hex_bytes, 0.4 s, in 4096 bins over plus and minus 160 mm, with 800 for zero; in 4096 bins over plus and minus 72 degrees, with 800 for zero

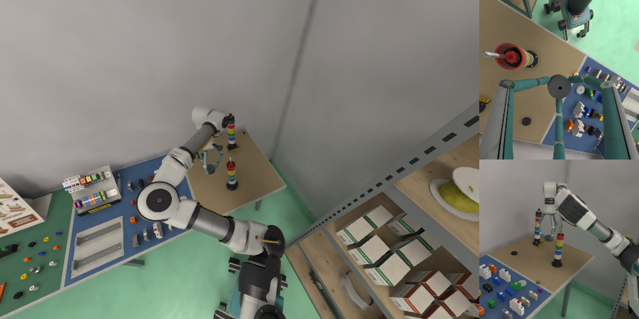R -151 695 462, -3 97 -22, -92 -11 -37, 44, tips 0 -28 199, 25 15 199, -25 15 199. Base. Head -74 53. Camera 948, 0 80 60, 100 0 0

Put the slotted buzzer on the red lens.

84E5584DE802803800D488008008007F38167FD80A8147FD800800800800800
